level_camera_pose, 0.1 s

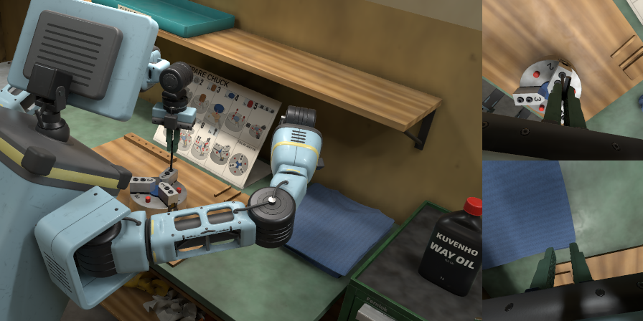R 203 732 1118, 0 100 -1, -65 0 -76, 22. L -114 708 1259, 0 100 0, 99 1 -16, 6. Base. Camera 893, 6 50 86, 99 -11 0
R551683529500600499435500424022 L471677565500600500599501484006 B500500500

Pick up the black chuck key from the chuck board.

L472677565500600500579500439000
